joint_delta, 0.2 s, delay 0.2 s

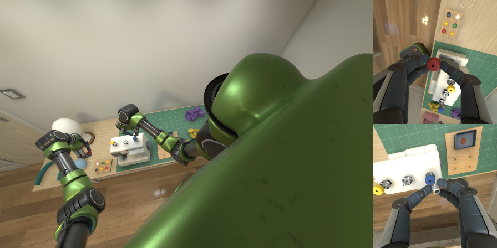R joints -6 15 96 23 -82 143, 589 -131 1093, -4 -4 -100, -70 -71 6, 9, tips 0 -13 145, 12 12 147, -12 13 146. L joints -8 38 61 13 -73 154, 704 122 1090, -17 10 -98, 82 -54 -19, 18, tips 0 17 145, 12 -18 146, -12 -17 146. Torso joints 841. Base. Camera 79 -54 1832, 33 -41 -85, -78 -62 0

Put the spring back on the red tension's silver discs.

R433591328475603529491t500507497i500494498m500495498 L500499503500498501484t500486495i500512496m500509497 B500500500
